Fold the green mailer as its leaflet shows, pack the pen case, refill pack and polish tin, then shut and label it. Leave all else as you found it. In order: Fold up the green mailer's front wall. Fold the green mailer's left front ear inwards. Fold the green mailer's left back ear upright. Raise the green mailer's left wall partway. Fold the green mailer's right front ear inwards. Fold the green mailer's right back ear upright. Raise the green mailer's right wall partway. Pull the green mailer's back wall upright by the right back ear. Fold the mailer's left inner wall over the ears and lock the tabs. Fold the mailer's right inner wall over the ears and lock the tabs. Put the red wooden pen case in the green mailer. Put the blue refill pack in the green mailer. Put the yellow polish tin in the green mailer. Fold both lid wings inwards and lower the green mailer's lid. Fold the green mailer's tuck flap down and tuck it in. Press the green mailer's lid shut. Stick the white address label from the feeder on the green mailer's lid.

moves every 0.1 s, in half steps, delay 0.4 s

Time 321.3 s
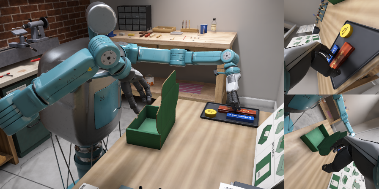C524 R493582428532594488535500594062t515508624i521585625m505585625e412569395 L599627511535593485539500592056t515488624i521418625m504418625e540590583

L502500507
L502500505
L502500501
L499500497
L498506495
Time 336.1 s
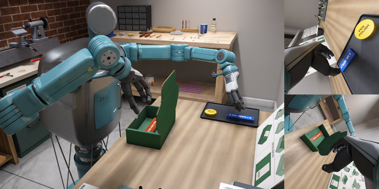C524 R493582428532594488535500594062t515508624i521585625m505585625e412569395 L597619495550584478541500591050t515486625i521420626m504421625e541581582

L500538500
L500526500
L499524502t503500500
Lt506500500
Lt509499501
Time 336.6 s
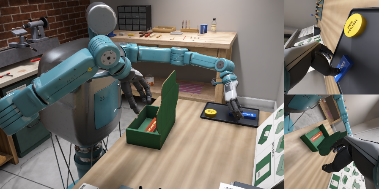C524 R493582428532594488535500594062t515508624i521585625m505585625e412569395 L597629496550584477541500591050t513486625i521420626m504421625e541587582

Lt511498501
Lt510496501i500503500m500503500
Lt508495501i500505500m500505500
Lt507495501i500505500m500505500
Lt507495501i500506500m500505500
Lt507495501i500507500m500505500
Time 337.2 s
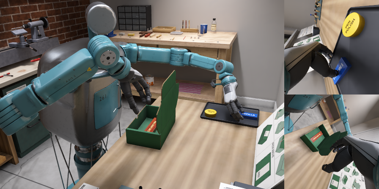C524 R493582428532594488535500594062t515508624i521585625m505585625e412569395 L597630496551583478541499591052t508487624i521420626m504421625e541588582

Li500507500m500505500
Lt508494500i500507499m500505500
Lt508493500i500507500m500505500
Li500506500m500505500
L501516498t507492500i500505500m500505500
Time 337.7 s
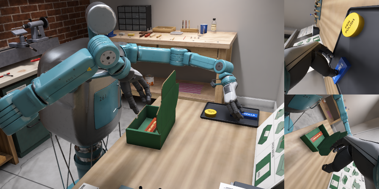C524 R493582428532594488535500594062t515508624i521585625m505585625e412569395 L597630496551583478541499591043t508486624i521428626m504428625e541588582

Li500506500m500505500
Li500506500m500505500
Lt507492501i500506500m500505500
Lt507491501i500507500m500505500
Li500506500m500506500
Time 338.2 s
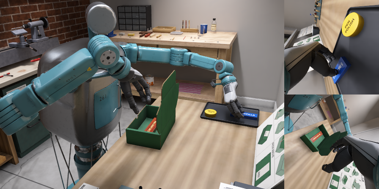C524 R493582428532594488535500594062t515508624i521585625m505585625e412569395 L597630496551583478541499591032t508484624i521438626m504436625e541588582

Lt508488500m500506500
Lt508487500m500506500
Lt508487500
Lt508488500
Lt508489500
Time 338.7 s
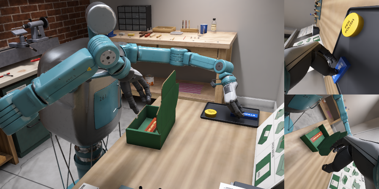C524 R493582428532594488535500594062t515508624i521585625m505585625e412569395 L597630496551583478541499591023t507483625i521447626m504444626e541588582

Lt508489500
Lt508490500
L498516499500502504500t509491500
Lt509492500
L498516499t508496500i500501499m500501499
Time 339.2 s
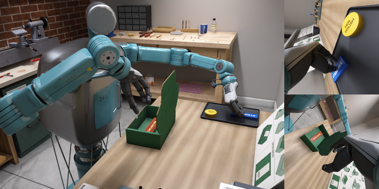C524 R493582428532594488535500594062t515508624i521585625m505585625e412569395 L598630496551583478541499591007t507471624i521450626m504450626e541588582

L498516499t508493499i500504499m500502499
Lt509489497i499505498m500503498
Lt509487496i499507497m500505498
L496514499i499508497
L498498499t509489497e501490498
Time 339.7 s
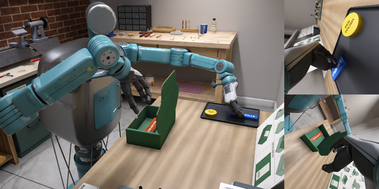C524 R493582428532594488535500594062t515508624i521585625m505585625e412569395 L597630495551583477541500591000t507462624i521450625m504449626e541588582

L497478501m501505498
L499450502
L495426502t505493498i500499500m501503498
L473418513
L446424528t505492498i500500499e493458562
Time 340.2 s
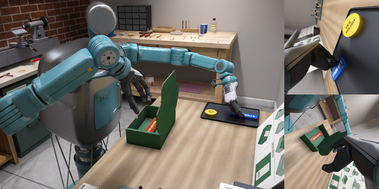C524 R493582428532594488535500594062t515508624i521585625m505585625e412569395 L597630495550584477542500591000t510459623i521455624m503450626e541587582

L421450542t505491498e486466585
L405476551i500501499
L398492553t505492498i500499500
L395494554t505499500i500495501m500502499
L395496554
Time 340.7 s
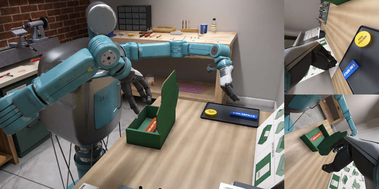C524 R493582428532594488535500594062t515508624i521585625m505585625e412569395 L589611500550584477541500591000t510459623i521456623m504449626e541578589

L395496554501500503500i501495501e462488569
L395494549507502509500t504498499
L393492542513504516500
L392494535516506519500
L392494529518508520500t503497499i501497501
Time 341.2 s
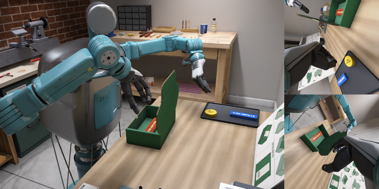C524 R493582428532594488535500594062t515508624i521585625m505585625e412569395 L562608514550583477541500591000t511460624i520455624m504449626e533576612

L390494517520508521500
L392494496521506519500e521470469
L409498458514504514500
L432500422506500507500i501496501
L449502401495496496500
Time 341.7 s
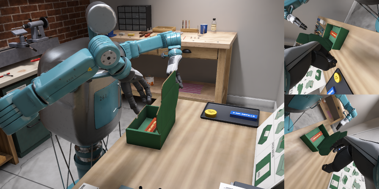C524 R493582428532594488535500594062t515508624i521585625m505585625e412569395 L532606525538592487545494589000t511460623i521455624m504449626e527572622

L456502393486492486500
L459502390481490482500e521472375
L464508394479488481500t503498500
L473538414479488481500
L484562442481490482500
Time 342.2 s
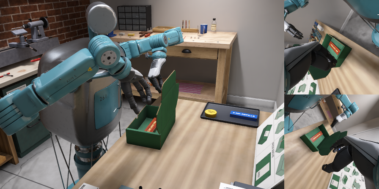C524 R493582428532594488535500594062t515508624i521585625m505585625e412569395 L512606508534594492545491589000t511460623i522455624m504449626e536564601

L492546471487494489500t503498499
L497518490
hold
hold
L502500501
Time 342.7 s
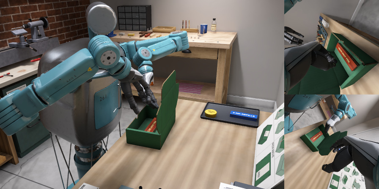C524 R493582428532594488535500594062t515508624i521585625m505585625e412569395 L505614486550585482535499593000t511460624i522454624m504449626e540564571

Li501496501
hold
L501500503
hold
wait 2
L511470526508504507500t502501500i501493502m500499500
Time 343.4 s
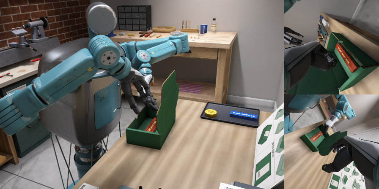C524 R493582428532594488535500594062t515508624i521585625m505585625e412569395 L505615485551584481535500594000t511460623i522455624m504449626e540567569

L522442558515510517500t502511501i503480504m500491500
L532450590518512524500t502523502i502470503m500480501
L539476610520512527500t502525501i501470501m500478500
L542492617520512525500t501517500
L544494618515510521500i498490498m500488499e459524628
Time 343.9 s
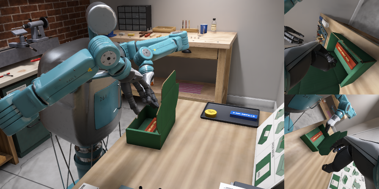C524 R493582427532594488535500594062t515508624i521585625m505585625e412569395 L507611489547586483537498593000t511461623i522453624m504449626e540565573

L557496608505504510500e447528625
L576500592493498497500i499499499m500496500
L601504550487496490500t501500500
L617506507487494489500t501499500i499501500
L623508481491496490500
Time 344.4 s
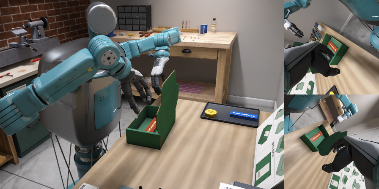C524 R493582428532594488535500594062t515508624i521585625m505585625e412569395 L517606519527596493547493588050t514486624i522421626m504423625e534565608

L621510470494498493500e527508463
L620510461e536500445
L620510452e544502425
L618508445500500500500e545506412
L614508444e539504406
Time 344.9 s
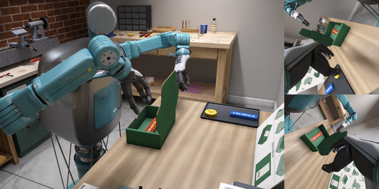C524 R493582428532594488535500594062t515508624i521585625m505585625e412569395 L546607525534593484544499590050t515486624i521421626m504421625e527573623

L610510444500500500500e534502397
L605512446e529504387
L594534453e521514390
L578554460501500498500
L546546475
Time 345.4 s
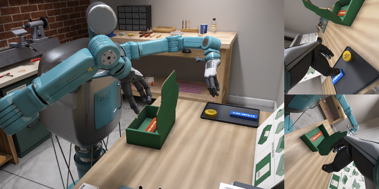C524 R493582428532594488535500594062t515508624i521585625m505585625e412569395 L578610512534593483545501590050t515486624i521421626m504421625e537574603

L515520489
L501502496
hold
L501502498
L500518500
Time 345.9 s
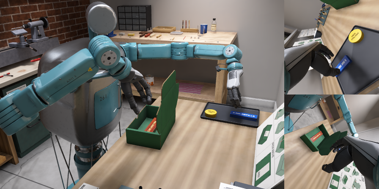C524 R494582428532594488535500594062t515508624i521585625m505585625e412569395 L597619502533593483545500589050t515486624i521421626m504421625e541578577

L497540501
L497550501
L500550500500498500500
L500540500
L500530500
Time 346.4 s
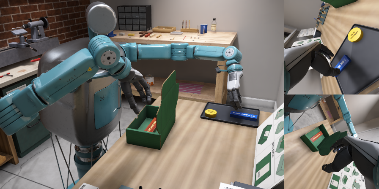C524 R493582428532594488535500594062t515508624i521585625m505585625e412569395 L597622502534593483545500589050t515486624i521421626m504421625e541579576

L500516500
L500506500
hold
hold
Lt500496500i501505500m500505500
